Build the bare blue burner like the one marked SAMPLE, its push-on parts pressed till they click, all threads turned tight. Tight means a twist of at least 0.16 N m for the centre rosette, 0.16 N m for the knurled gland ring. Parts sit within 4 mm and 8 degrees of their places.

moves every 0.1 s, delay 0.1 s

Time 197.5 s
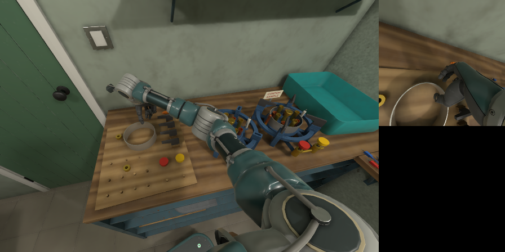C549 R449627374494596474526527593040t515519624i524574626m506574625r490541566l479539560e520586326 E472548

hold
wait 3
R500508499500500501500t500503500i500496500m500496500
R500516499t500505500i500494500m500495500
R500517499i500494500m500495500
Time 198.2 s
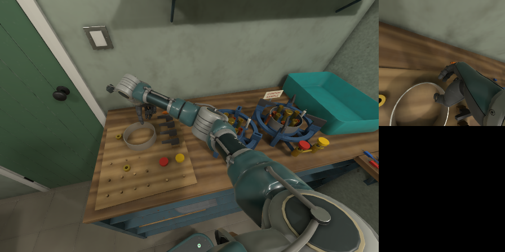C549 R449628374493596474525527593039t515519624i524573626m506573625r490541566l479539560e520587326 E472548

R499513498t500504500i499494500m500495500
R500508498t500504500i500494500m500495500
Rt500504500i500494500m500495500
R500499499t500504500i500494500m500495500
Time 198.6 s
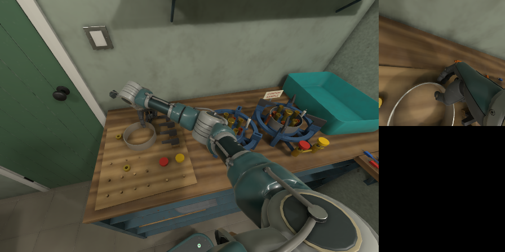C549 R449634374493596474525527593026t515525624i524565626m506566626r490541566l479539560e520589325 E472548

Rt500504500i500494500m500495500
Rt500504500i500494500m500495500
Rt500504500i500493500m500494500
Rt500504500i500493500m500494500
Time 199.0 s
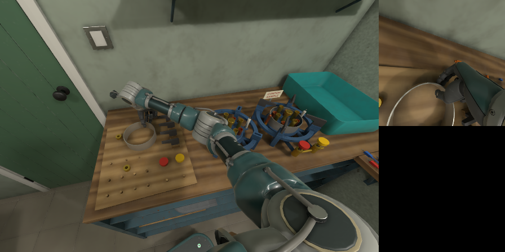C549 R449634374493596474525527593015t515530624i524558626m506560626r490541566l479539560e520589325 E472548

Rt500505500i500494499m500494499
Rt500505500i499498499m500494500
R500499498500499500500t500505500m500496500
Rt500505500i500501500
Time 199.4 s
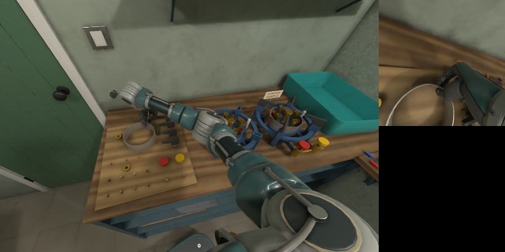C549 R449634374493596474525527593002t515535624i524551625m506553625r490541566l479539560e520589325 E472548

Rt500502500
Rt500504498i500498499m500497498r500500499l500500499
Rt500507497i499496498m500495497r500500497l501500497
Rt501510496i499495498m500494497
Rt501516494i498493498m499492496r500500497l501501497
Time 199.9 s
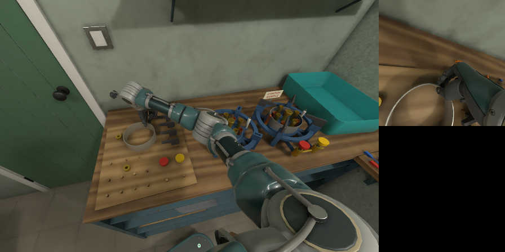C549 R449634374493596474525527593000t515538624i524551625m506551625r490541564l479539558e521589325 E472548

Rt502517494m499491496r500500497l501500497
Ri498493497m499491495r500500497
Ri498493497r500500497l500500498
R500496499r500500497l500500498e498495503
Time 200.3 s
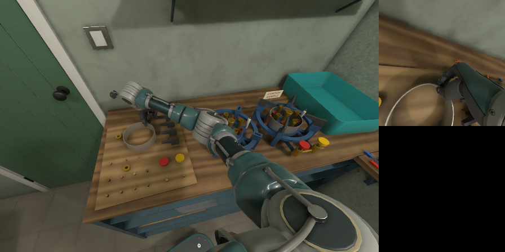C549 R449634374493596474525527593000t516538624i523550625m507550625r490540561l479539555e521589325 E472548

R500492499t501518493l500500498
R500487499r500501497l500501498
R500481499
R502471502499501500500
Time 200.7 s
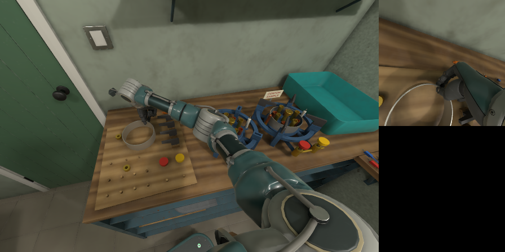C549 R449631374493596474525527593000t516538624i523550625m507550625r491541558l479540552e521587326 E472548

R507464509499502500500r499501499l500501499
R516459520500504500500
R526458529500505500500
R534462535500507500500i499494497r500501499l500501500
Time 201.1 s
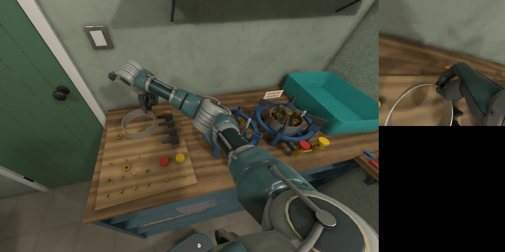C549 R454615380492596474529527592000t516538624i523550625m507550625r490542557l478541551e522581328 E472548

R540469537500508500500e512474508
R547474535500509500500
R552479531500510500500
R556484524500511500500
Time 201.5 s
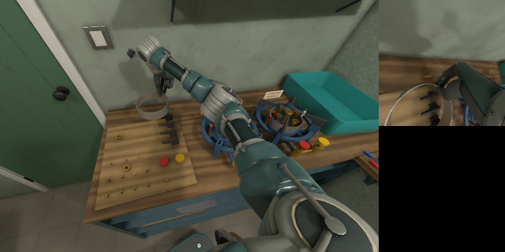C549 R473602396489596475540528587000t516538624i524550624m508550625r490543556l478542551e528571332 E472548

R559487517500511500500
R562489509500511499500
R563492501500511499500e544501497
R563495492500510500500e550504494
